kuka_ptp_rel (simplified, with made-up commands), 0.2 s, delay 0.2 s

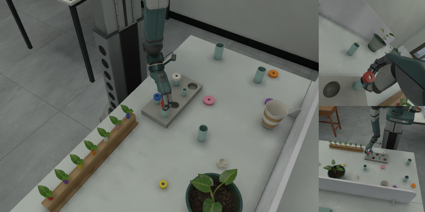R joints 31 73 121 -60 0, 434 -209 111, 13 -8 -99, 84 -52 15, 31, tips 15 23 124, 24 69 125, 6 70 125. Torso joints 858. Base. Camera 918 -742 938, -45 46 -76, 72 70 0

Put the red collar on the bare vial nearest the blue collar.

PTP_REL {A1 0.04, A2 1.83, A3 -1.08, A4 -0.75, A5 -0.03}
GRIP(16.5)
